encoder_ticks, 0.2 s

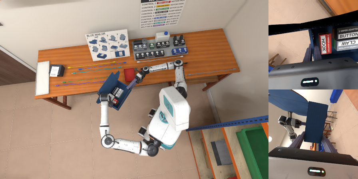R joints 54 65 -75 103 -6 43 -18, 461 -96 961, 18 98 -3, -1 -2 -100, 73. L joints 107 25 -100 81 -73 91 -125, 512 118 955, -2 0 -100, 0 -100 0, 9. Torso joints 302. Base. Camera 186 236 2217, 17 -27 -95, -85 -52 0
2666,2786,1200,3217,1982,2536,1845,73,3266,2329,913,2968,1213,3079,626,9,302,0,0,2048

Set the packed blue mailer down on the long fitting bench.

2665,2786,1201,3216,1983,2540,1842,64,3268,2329,913,2971,1211,3078,629,0,302,1,0,1964
